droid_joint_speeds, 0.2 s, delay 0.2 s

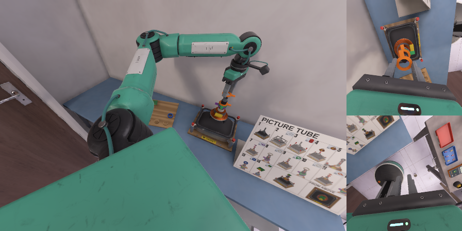R joints 121 63 -103 123 -71 95 -131, 454 -292 339, 1 0 -100, 17 -99 0, 18. L joints 108 58 -99 103 -79 94 -38, 569 334 303, 0 0 -100, -99 -14 0, 41. Torso joints 633. Base. Head 59 47. Camera 96 68 644, 35 59 -73, 86 -52 0

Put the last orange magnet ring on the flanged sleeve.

[0.00, 0.00, 0.00, 0.00, 0.00, 0.00, 0.00, 0.84, -0.09, 0.01, -0.02, 0.03, -0.07, -0.09, 0.01, 0.71, 0.000, 0.000, 0.000, 0.00, 0.00, 0.00]
